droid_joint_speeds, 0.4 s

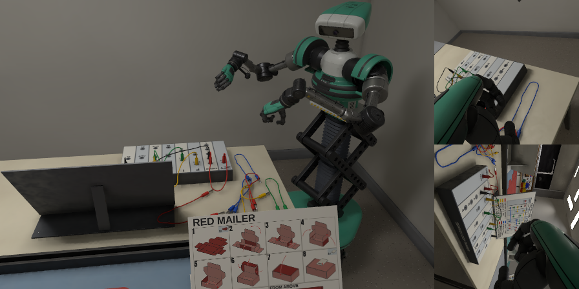R joints 38 52 -15 114 57 -59 -56, 592 -261 272, 76 -26 -59, 34 94 2, 15, tips 17 26 107, 17 68 108, 6 43 74, -10 40 66, -21 39 59. L joints 67 40 -38 86 86 -87 -18, 548 162 246, -14 -10 -99, -57 82 0, 15, tips 17 -26 107, 17 -68 108, 6 -44 74, -10 -40 66, -22 -39 59. Torso joints 264. Base. Camera 1447 1295 924, -43 -77 -48, -87 49 0

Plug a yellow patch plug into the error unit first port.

[0.01, -0.01, -0.01, -0.01, 0.00, 0.00, -0.01, 0.85, 0.000, 0.000, 0.000, 0.000, 0.000, 0.000, 0.000, 0.000, 0.000, 0.000, 0.000, 0.000, 0.000, 0.000, 0.000, 0.00, -0.01, 0.00, -0.02, 0.00, 0.00, -0.01, 0.84, 0.000, 0.000, 0.000, 0.000, 0.000, 0.000, 0.000, 0.000, 0.000, 0.000, 0.000, 0.000, 0.000, 0.000, 0.000, 0.000, 0.056, 0.306, -0.330]
